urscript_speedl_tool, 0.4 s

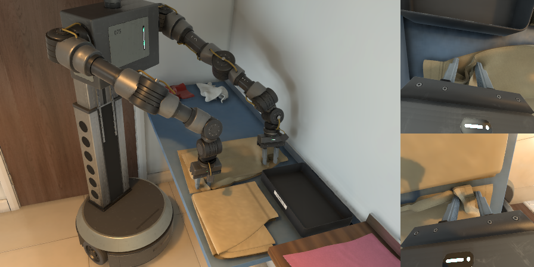R 58 902 984, -5 99 13, -93 0 -36, 39. L 353 900 1149, 6 96 -28, -97 0 -23, 39. Base. Camera 924, 3 56 83, 100 -5 0

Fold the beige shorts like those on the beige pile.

speedl(in_tool([-0.001, 0.015, 0.001, 0.00, 0.00, 0.00]), a=5) # right
rq_move(135) # right
speedl(in_tool([0.000, -0.010, -0.001, 0.00, 0.00, 0.00]), a=5) # left
rq_move(134) # left
set_base([0.000, 0.000, 0.000])
